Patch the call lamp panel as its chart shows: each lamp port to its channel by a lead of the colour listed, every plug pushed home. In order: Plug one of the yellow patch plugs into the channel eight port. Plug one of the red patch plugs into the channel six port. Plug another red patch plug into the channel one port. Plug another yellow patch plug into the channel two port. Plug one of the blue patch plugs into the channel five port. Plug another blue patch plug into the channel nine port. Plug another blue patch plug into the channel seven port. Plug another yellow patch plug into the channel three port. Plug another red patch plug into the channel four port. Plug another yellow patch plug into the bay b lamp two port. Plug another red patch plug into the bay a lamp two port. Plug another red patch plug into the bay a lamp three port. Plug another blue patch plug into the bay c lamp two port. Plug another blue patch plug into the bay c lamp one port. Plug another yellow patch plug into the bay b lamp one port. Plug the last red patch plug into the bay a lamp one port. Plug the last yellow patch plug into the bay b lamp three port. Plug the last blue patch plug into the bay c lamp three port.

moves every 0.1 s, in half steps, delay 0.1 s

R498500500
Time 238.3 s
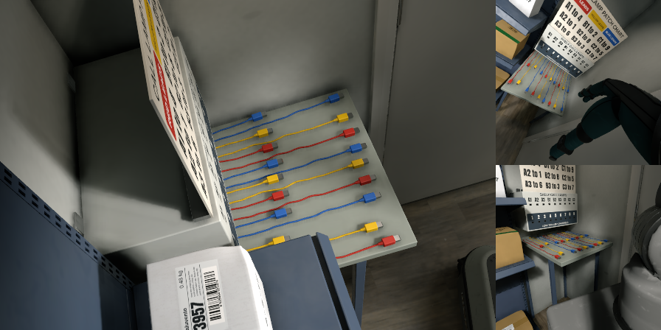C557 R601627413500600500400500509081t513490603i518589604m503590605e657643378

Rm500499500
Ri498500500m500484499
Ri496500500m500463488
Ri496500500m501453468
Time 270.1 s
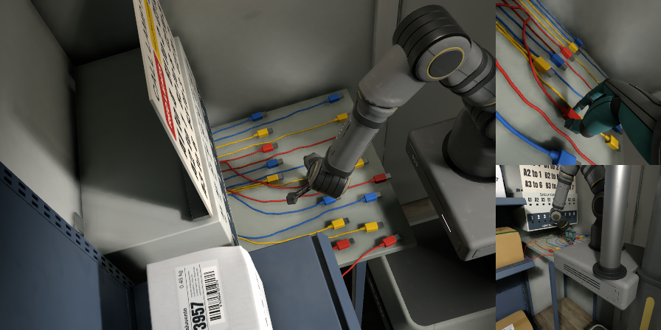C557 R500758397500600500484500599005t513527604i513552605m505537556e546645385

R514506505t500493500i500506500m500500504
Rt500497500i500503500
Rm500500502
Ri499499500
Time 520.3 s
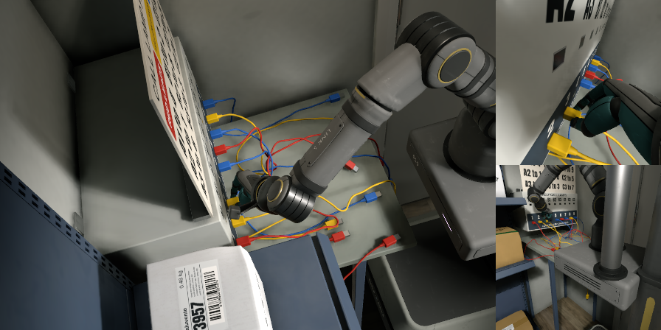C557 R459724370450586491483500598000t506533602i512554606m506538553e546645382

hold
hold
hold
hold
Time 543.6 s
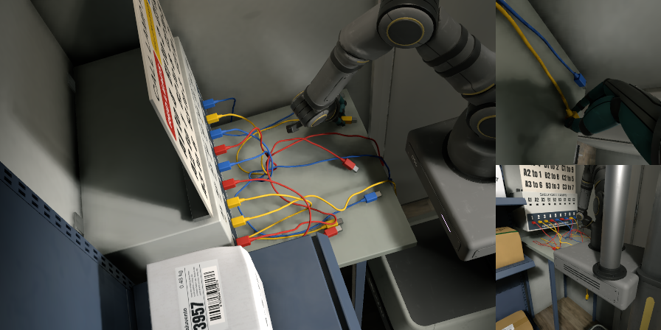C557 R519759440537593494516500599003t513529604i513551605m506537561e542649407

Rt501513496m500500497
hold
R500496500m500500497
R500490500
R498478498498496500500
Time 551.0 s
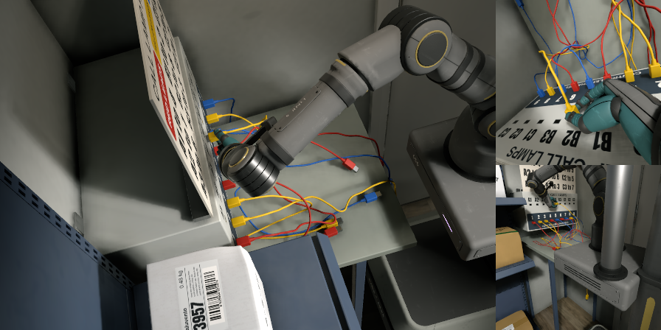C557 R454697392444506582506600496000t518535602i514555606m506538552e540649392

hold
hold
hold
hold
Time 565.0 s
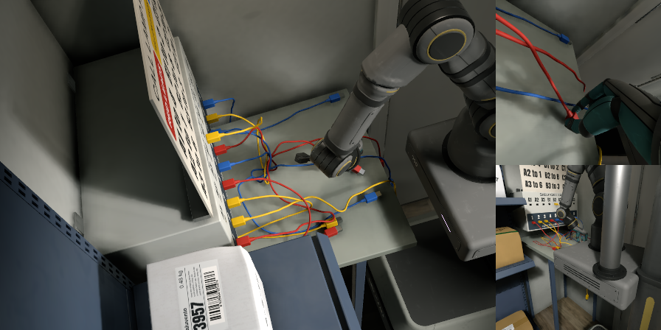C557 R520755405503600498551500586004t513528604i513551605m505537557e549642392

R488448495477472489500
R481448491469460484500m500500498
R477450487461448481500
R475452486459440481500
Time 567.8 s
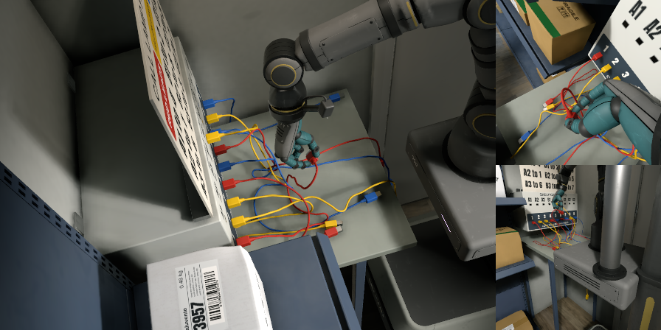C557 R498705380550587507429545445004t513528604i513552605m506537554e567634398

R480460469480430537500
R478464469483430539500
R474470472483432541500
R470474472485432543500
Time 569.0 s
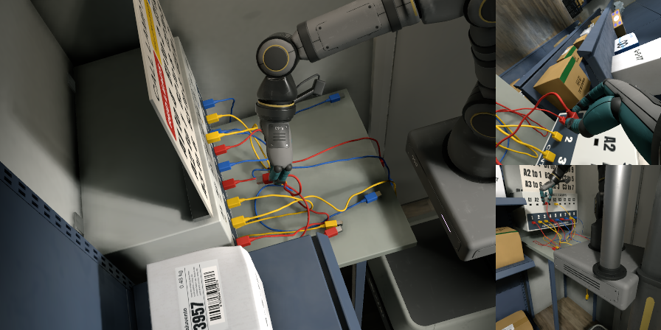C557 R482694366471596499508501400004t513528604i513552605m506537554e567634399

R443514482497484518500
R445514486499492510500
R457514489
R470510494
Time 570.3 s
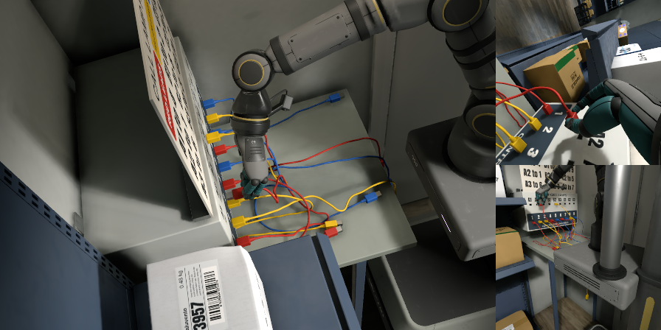C557 R469697362458590492522502402004t513528604i513552605m506537554e555639404

R486498497500498500500
R486500497
R486500497
R488500499
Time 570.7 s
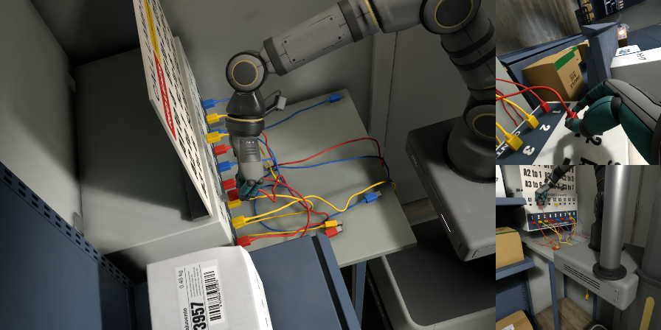C557 R467697361458590491524501403004t513528604i513552605m506537554e553641404

R486498499
R484500497
hold
hold
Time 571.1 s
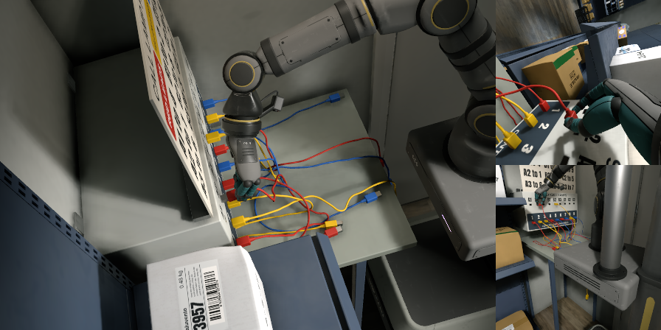C557 R465697361458590491524501403004t515528604i513551605m506537553e551642404

hold
hold
R498502502
R504502504
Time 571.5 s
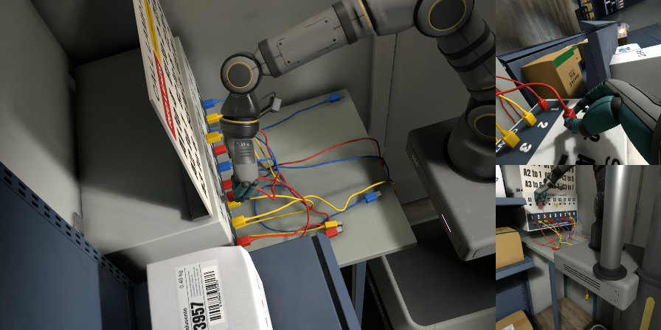C557 R465697360458590491524501403004t514528604i513551605m506537553e551642404

R512502505
R518500507
R520498507
R518498505
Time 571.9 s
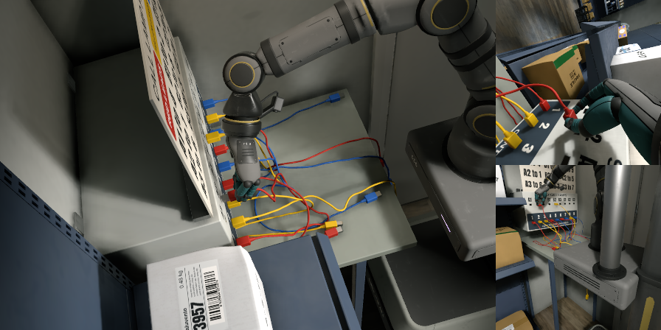C557 R466697361458590491524501403004t513528604i513551605m506537553e553641404

hold
hold
hold
hold
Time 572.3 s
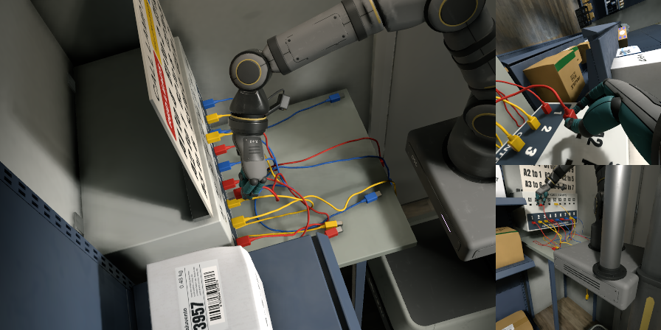C557 R468697362457590491524501403004t513528604i513551605m506537553e555640404

R496496502494504498500
R492494503490506499500
R488494503490506499500
R486496501
R484498499496502500500
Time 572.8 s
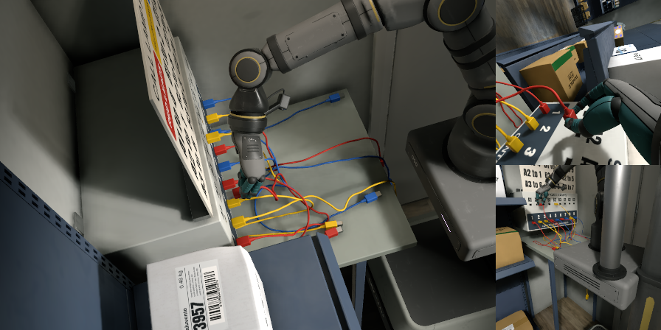C557 R467696362458590488522498402004t513528604i513551605m506537553e555640405

R486500497
R486500497
R488500497
R486500499
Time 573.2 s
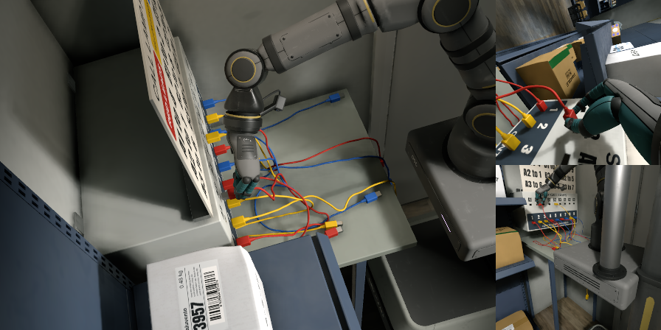C557 R465696361458590487521496402004t513528604i513551605m506537553e553641405

R488498499
R490500499
hold
hold
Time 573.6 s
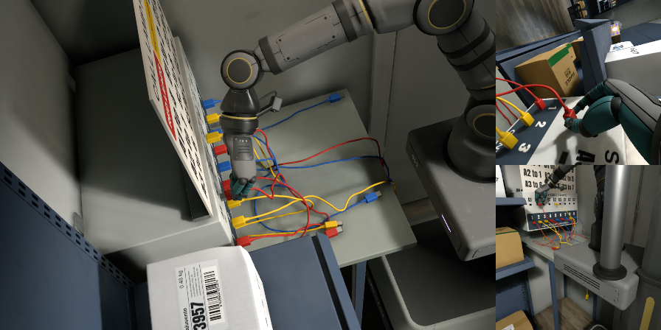C557 R464696361458590487521496402004t514528604i513551605m506537553e551642405

hold
R494500502t500515494i503485494m500501500
R492500505t502527487i505474487
R490500507t503535480i507467479
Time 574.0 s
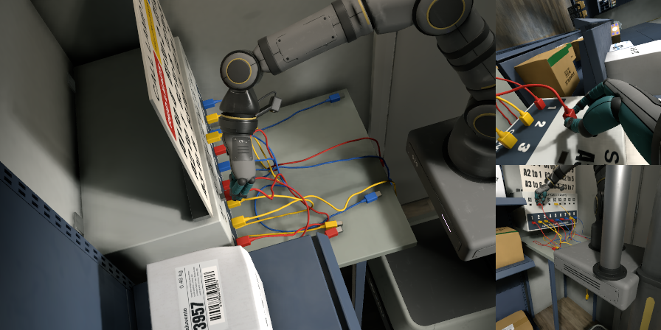C557 R464696361458590487521496402003t514528604i514551605m506538553e551642405

R486502507i507466478
R482502507
R478502507t504534480m500500499
R476500508
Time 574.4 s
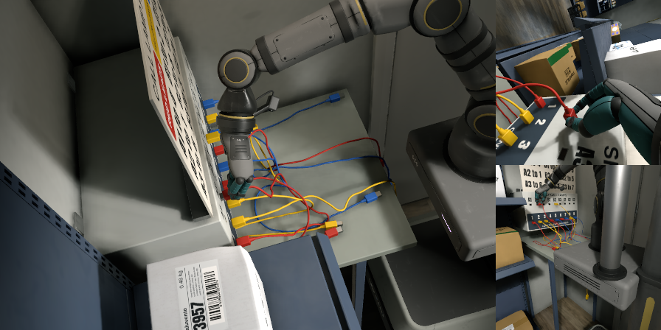C557 R463696361458590487521496402002t513529603i514551605m506538553e550643406

R474502508
R472502506
R470504504
R470504502
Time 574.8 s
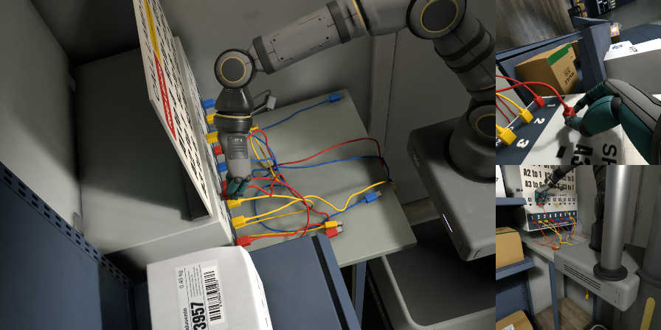C557 R462696361459590487522496403002t515530603i514552605m506538553e548644406

R470504502
hold
hold
hold
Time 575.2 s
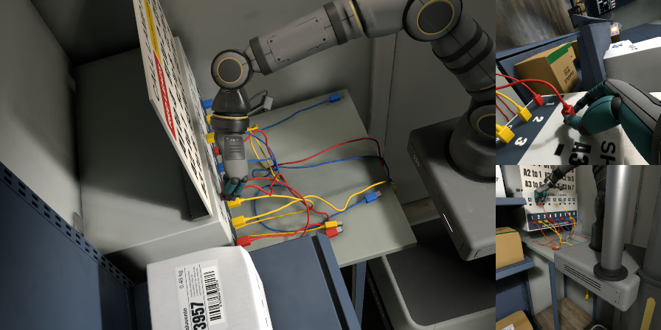C557 R461696361459590487522496403002t518530603i514552605m506538553e547645406

R478506503
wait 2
R482504503t500530484i506468482
R486504503t499522490i503476489
R490502503t500508497i501491497
R496502502t500499500i499500500
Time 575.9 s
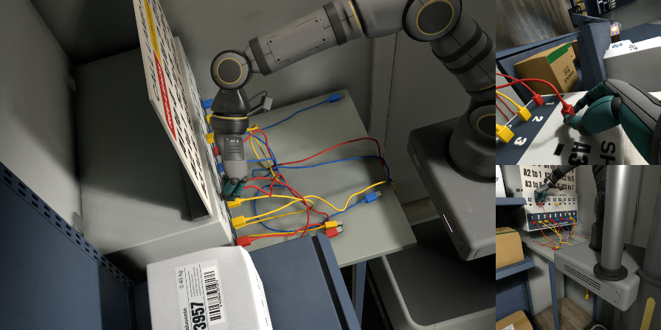C557 R460696361458590487522496403002t518530603i514552605m506538553e547645406

R502502502i499500500
R508500501t499498500i500500499
R516500501502500498500t499498500i500501500
R518502501506500496500
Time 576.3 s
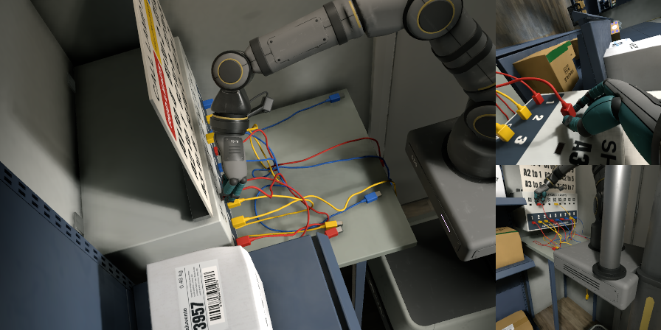C557 R460696361458590487521496402006t518528603i514555605m506538553e548644406

R522504501508498493500t500499500
R522508499507498491500i500499500
R522508499505498492500i500498500
R516506499505498492500
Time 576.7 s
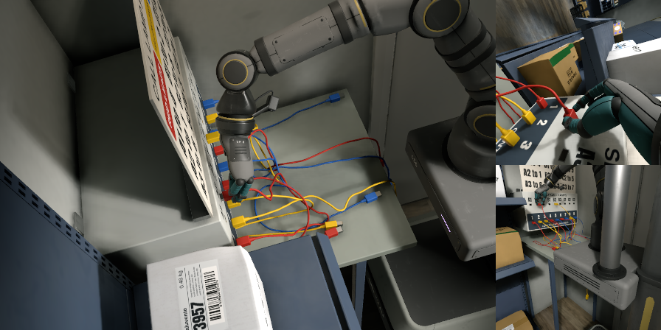C557 R464697361460591490521498402008t518527603i514556605m506538553e550643405

R510504499
Rt498497501m500499504
Rt497497501i500501500m500500505
Rt495499501i499497500m500499509
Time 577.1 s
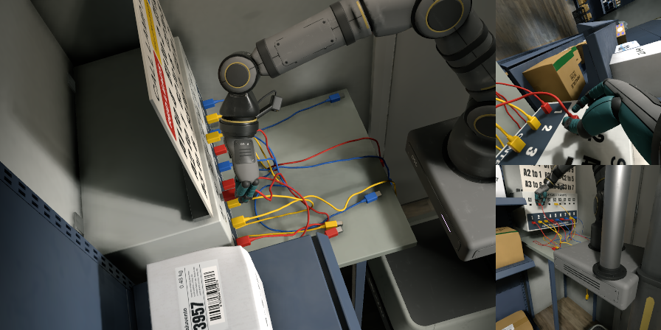C557 R466698361463593492522500403007t517526603i514554605m506538553e550642404

Rt496503501i499495500
hold
Rt500505500i501494500
Rt500500499i501494500
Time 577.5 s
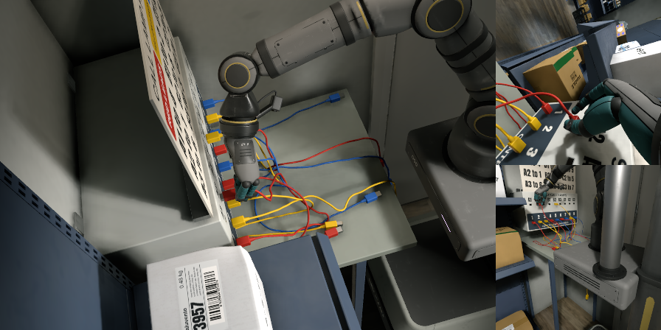C557 R466698361464593492522500403005t513526605i513551606m506536562e550642404

Rt500502499i500498499
Rt501514496i502488495m500500499
Rt502522492i504481490m500500497
Rt502523491i504480490
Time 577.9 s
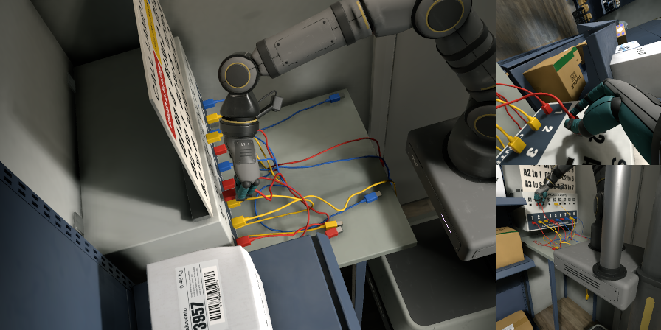C557 R466698361464593492522500403000t513529604i514546605m506537562e550642404

R496498500t502525488i505477487m500500497
R492500503t501518493i503483492m500500497
R490500503t501519492i503482491
R486500503t501522490i504478488m500500497
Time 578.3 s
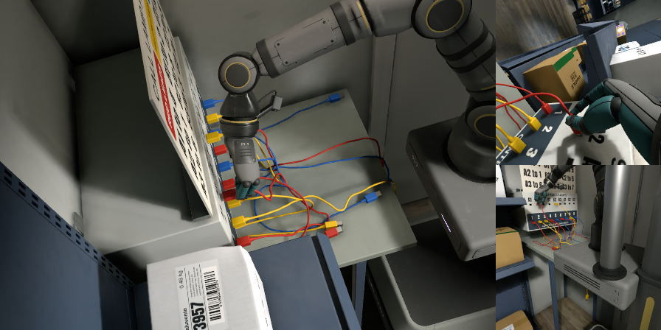C557 R466697361464593492522500403000t514531604i514546605m506537558e550642404

R484500503t502526487i504474485
R480502503t502529484i505471482m500500497
R476502504t502532481i506468478
R474502502t503535478i507465475
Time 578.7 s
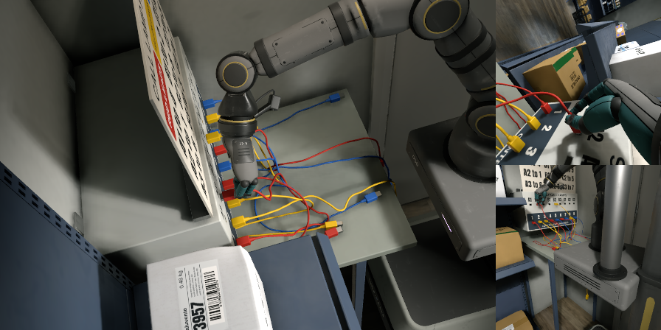C557 R465697361464593491523500403000t515532604i514546605m506537555e549643404

R474502502m500501499
R476504502m500501499
R478502501
hold
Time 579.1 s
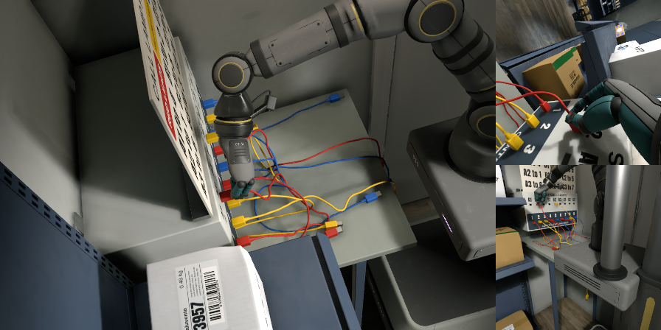C557 R464697361464593491523500403000t516533603i515547605m506538553e547645404

hold
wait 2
Rt502532481i505466477
R484504503t499519492i502479490m500499504
R488504501t497498500i499500499m500500505
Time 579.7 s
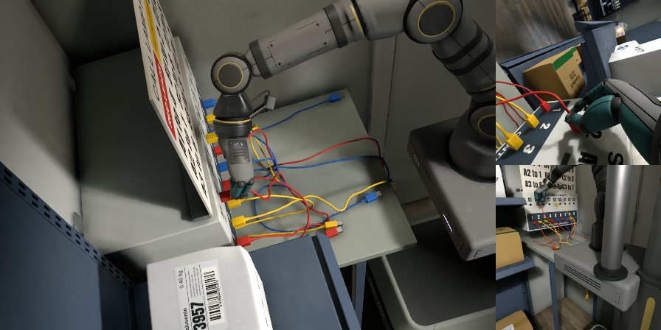C557 R464697361465593491523500403000t517533603i515547605m506538553e546645404

R494504500t496495501i498503500m500498507
R498504500t495489501i497510500m499500506
R502502500t494493501i497506500
R502500500t495488500i497513500
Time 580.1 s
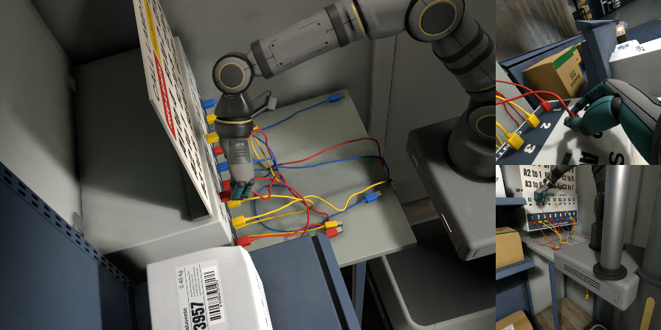C557 R464697361464593492523500403003t514527604i514549604m505536561e548644404

R504498498t499494500i497514501m500500501
R510492501t501497500i498511500
R518482505i500501500
R533468510i501497500
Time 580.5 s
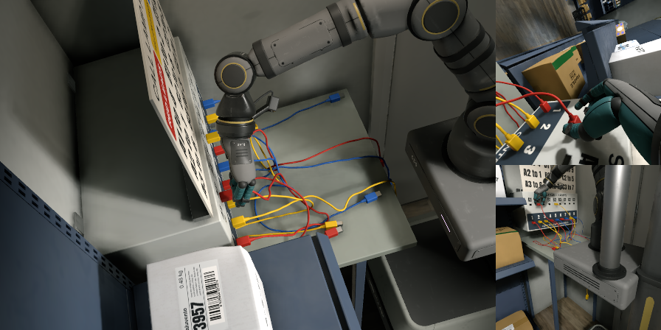C557 R465697361464593492522500403017t512520604i512562605m505537562e549643404

R547458517i501496500
R568460532500500502500
R583468551
R597488574498500504500
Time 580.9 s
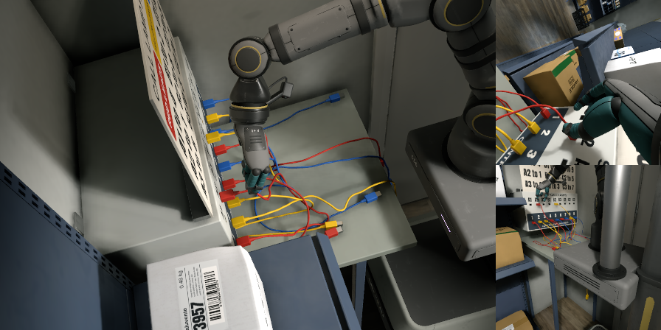C557 R473691364463592492522500403015t512520604i513559605m505537562e556639403

R604510591498500504500
R603532606498500504500
R599550612498500504500
R588568617498500506500
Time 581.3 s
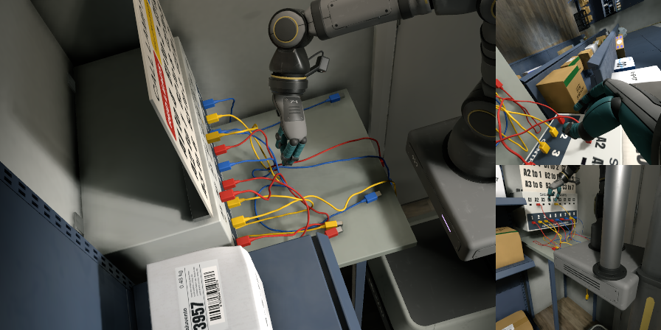C557 R489692378460591491522500402015t512520605i513559605m505537562e573633398

R580580617498500506500
R574590617498500506500
R570596616498500506500
R567604612
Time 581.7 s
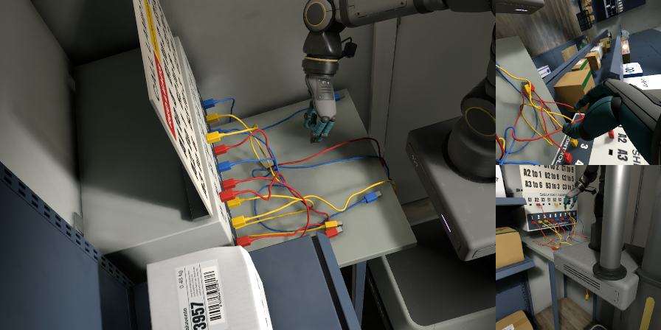C557 R501705396456589490522500402015t512520605i513559605m505537562e579632395

R565604602498500504500
R551588575e486508559
R535560548e502508556
R520536527502500502500e515506549
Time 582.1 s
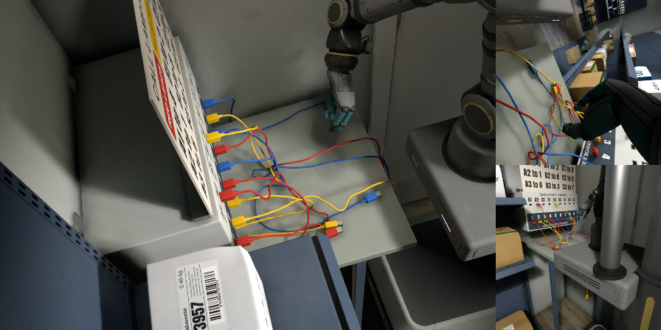C557 R511720411454588489522499402015t512520605i513559605m505537562e575633402

R511522519e519506541
R509518517e516506535
R511520515e514508535
R511520515500500500500e514510535
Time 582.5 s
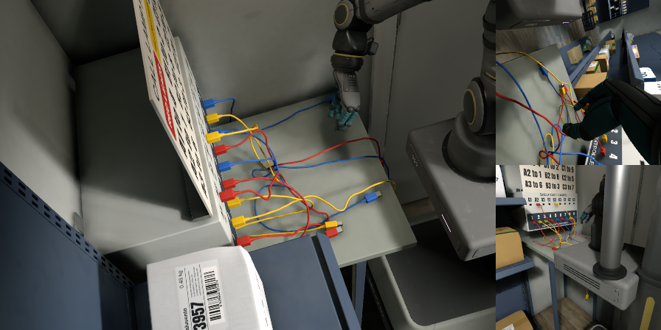C557 R513724414454588490522500402015t512520605i513559605m505537562e578634410

R511522515e512510533
R511522515500500502500e512512535
R513528517e515514541
R513530517e517516543
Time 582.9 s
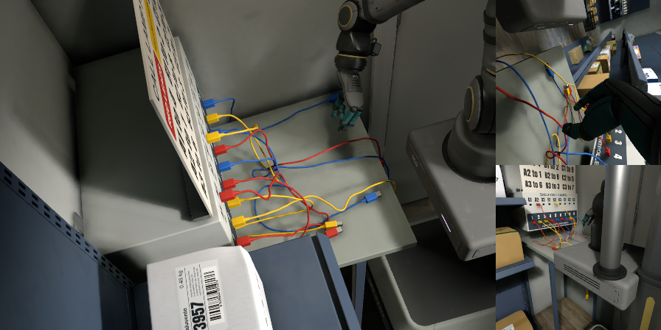C557 R515728416453588489522500402015t512520605i513559605m505537562e580635415

R511524513
R505514508500500500500
R502504502
hold
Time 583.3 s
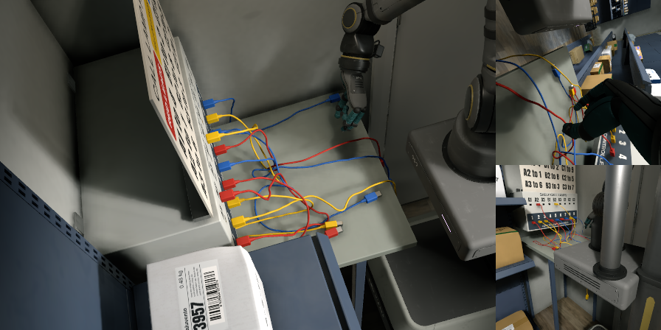C557 R517731418453587489522500402015t512520605i513559605m505537562e582638420

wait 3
R498500500
R496500500
hold
hold
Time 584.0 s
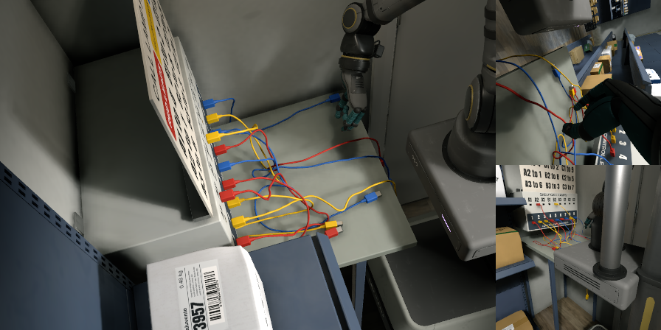C557 R517731418453587489522500402015t512520605i513559605m505537562e582638421

hold
hold
B494500500
B481500500
B465500500
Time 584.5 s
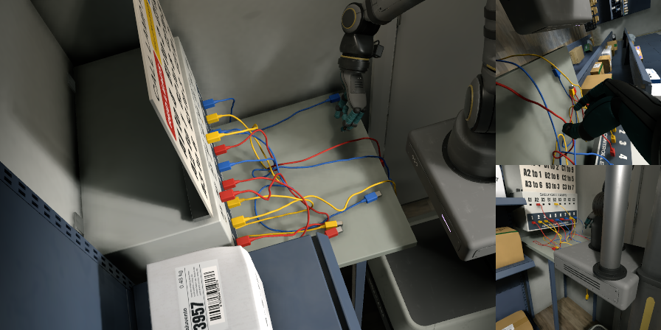C557 R517731418453588489522500402015t512520605i513559605m505537562e583638421

B453500500
B446500500
B445500500
B451500500
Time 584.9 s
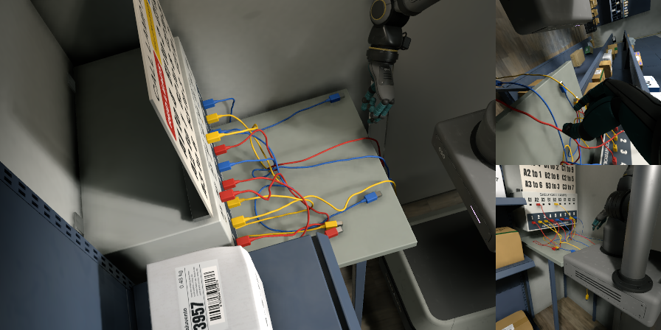C557 R534731422453587489522500402015t512520605i513559605m505537562e600638425

B463500500
B480500500
hold
hold
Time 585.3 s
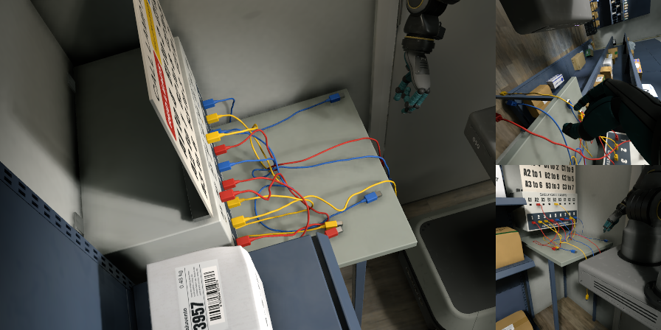C557 R550731426452587489522500402015t512520605i513559605m505537562e615638428

hold
hold
hold
hold
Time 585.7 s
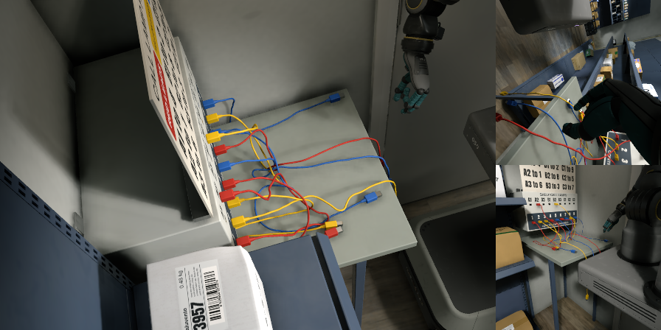C557 R550731426453587489522500402015t512520605i513559605m505537562e615638428

hold
R498504500498506496500
R498508502497514490500
R498516504493530482500
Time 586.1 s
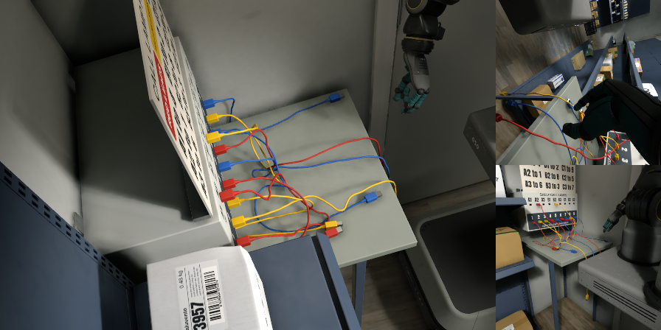C557 R550732426453588489521499402015t512520605i513559605m505537562e615638428

R496524506490542475500
R497532508486554467500
R497536508481562461500
R497540510477568459500
